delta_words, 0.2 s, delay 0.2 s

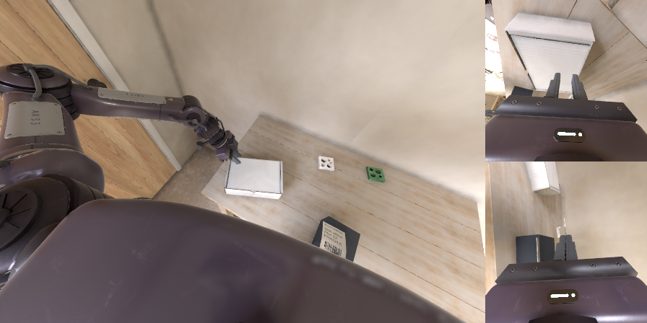R 276 566 0, 0 16 99, 9 -98 16, 0. L -20 583 361, 47 88 -4, 8 0 100, 22. Base. Camera 1501, 0 86 51, 100 0 0

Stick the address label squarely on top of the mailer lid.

R left 60 up 2 away 104 ccw 9 open 1 L right 1 down 1 away 1 B500500500
